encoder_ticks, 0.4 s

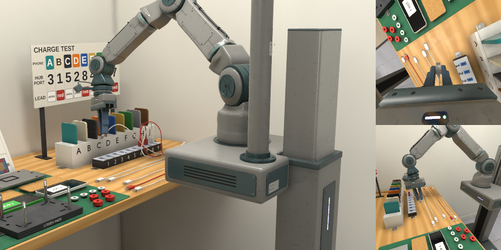R joints 18 48 28 91 -9 57 -61, 579 51 146, -20 20 -96, 92 -31 -26, 15. Torso joints 587. Base. Camera -658 1197 503, 59 -78 -20, -79 -61 0
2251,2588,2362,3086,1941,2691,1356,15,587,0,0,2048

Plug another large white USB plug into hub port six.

2128,2578,2192,3018,1779,2766,1522,0,587,0,0,2048
